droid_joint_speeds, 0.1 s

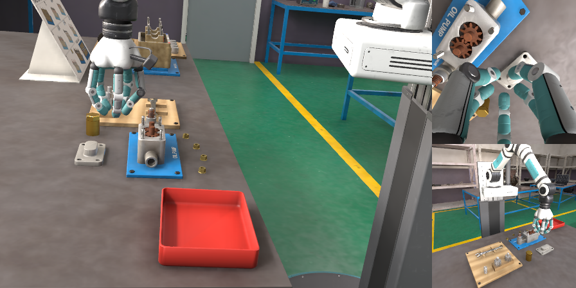R joints -17 48 88 0 43 14, 634 180 116, 1 0 -100, 100 6 1, 30, tips 0 -22 147, 23 -7 147, 14 19 147, -14 20 147, -22 -7 147. Torso joints 715. Camera 346 1198 441, 6 -94 -35, -99 -10 9

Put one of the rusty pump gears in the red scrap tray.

[-0.07, -0.48, 0.79, 0.07, -0.27, 0.43, 0.84, 0.000, -0.012, -0.010, 0.000, 0.000, 0.000, 0.000, 0.000, 0.000, 0.000, 0.000, 0.000, 0.000, 0.000, 0.000, 0.000]
